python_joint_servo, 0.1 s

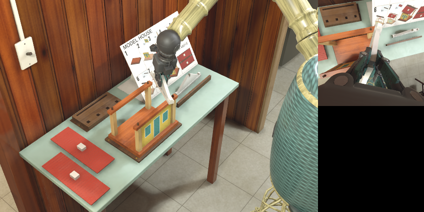R joints 132 32 46 118 98 68 118, 683 -154 270, 21 -22 -95, -71 -71 1, 11. Torso joints 666. Camera 168 1061 1302, 30 -68 -67, -92 -40 0
arm.servo_j([2.299, 0.556, 0.800, 2.059, 1.705, 1.180, 2.065])
arm.gripper.move(0.011)
torso.move(0.666)

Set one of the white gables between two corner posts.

arm.servo_j([2.265, 0.488, 0.849, 1.995, 1.709, 1.153, 1.954])
arm.gripper.move(0.000)
